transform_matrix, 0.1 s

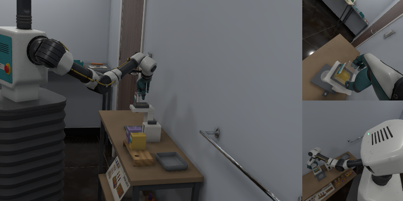R 659 -87 209, 9 -5 -99, 49 87 0, 50, tips 15 14 124, 21 79 125, 4 79 125, -13 78 122, -27 76 109. Base. Camera -830 -1552 751, 71 66 -26, 70 -71 8
matrix: -0.868 0.489 0.089 0.659 0.487 0.872 -0.047 -0.087 -0.100 0.003 -0.995 0.209; gripper: 0.050; thumb: 0.015 0.014 0.124; index: 0.021 0.079 0.125; middle: 0.004 0.079 0.125; ring: -0.013 0.078 0.122; little: -0.027 0.076 0.109
base: 0.000 0.000 0.000

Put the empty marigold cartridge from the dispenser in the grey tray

matrix: -0.868 0.489 0.088 0.659 0.486 0.872 -0.047 -0.087 -0.100 0.002 -0.995 0.212; gripper: 0.035; thumb: 0.015 0.026 0.123; index: 0.021 0.072 0.125; middle: 0.004 0.074 0.124; ring: -0.012 0.078 0.122; little: -0.027 0.075 0.109
